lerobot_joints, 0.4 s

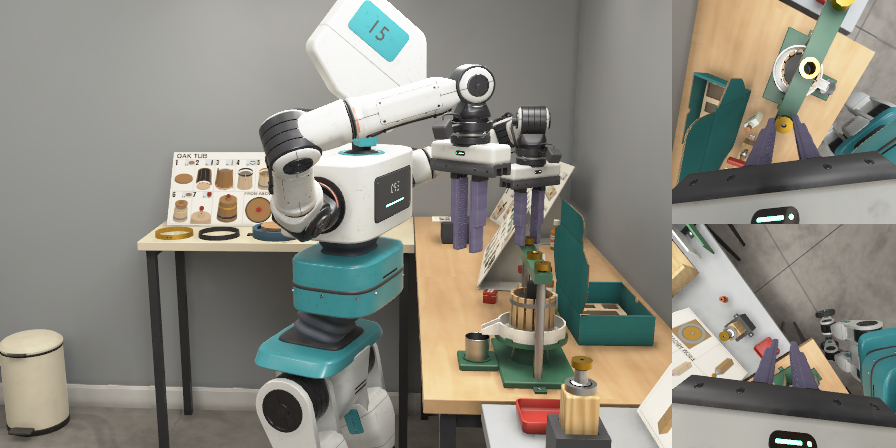R joints 149 53 -124 93 -57 105 -33, 410 -330 353, 0 -1 -100, -93 38 -1, 22. L joints 110 37 -86 106 -70 101 -146, 405 140 254, 0 0 -100, -60 -80 0, 30. Torso joints 384. Base. Camera 782 -1581 679, -43 88 -22, 90 44 -1
{"right_j1.pos": 149.2, "right_j2.pos": 52.6, "right_j3.pos": -124.0, "right_j4.pos": 93.4, "right_j5.pos": -56.8, "right_j6.pos": 104.5, "right_j7.pos": -33.3, "right_grip.pos": 17, "left_j1.pos": 109.9, "left_j2.pos": 36.9, "left_j3.pos": -85.8, "left_j4.pos": 105.6, "left_j5.pos": -69.8, "left_j6.pos": 101.1, "left_j7.pos": -145.7, "left_grip.pos": 24, "t1.pos": 384.3, "forward.pos": 0.0, "left.pos": 0.0, "turn_left.pos": 0.0}

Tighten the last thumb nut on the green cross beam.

{"right_j1.pos": 149.2, "right_j2.pos": 52.6, "right_j3.pos": -124.0, "right_j4.pos": 93.4, "right_j5.pos": -56.8, "right_j6.pos": 104.5, "right_j7.pos": -33.3, "right_grip.pos": 17, "left_j1.pos": 110.0, "left_j2.pos": 36.9, "left_j3.pos": -85.9, "left_j4.pos": 105.6, "left_j5.pos": -69.7, "left_j6.pos": 101.0, "left_j7.pos": -145.7, "left_grip.pos": 32, "t1.pos": 384.2, "forward.pos": 0.0, "left.pos": 0.0, "turn_left.pos": 0.0}
